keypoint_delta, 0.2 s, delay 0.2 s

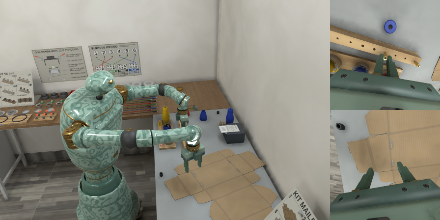R 83 936 1046, 0 100 0, 88 0 48, 66. L 56 970 1445, -1 100 0, 14 0 -99, 11. Base. Camera 1045, -3 49 87, 100 6 0

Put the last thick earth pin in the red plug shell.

R500500500 L483431493501500510502500488 B500500500
